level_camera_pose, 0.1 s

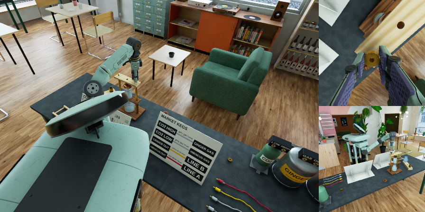R -129 708 1000, 0 100 0, -21 0 98, 25. Base. Camera 1073, 3 69 72, 100 -5 0
R468677500500600500479500598025 B500500500

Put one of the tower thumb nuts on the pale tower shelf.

R468679500500600500479500598000
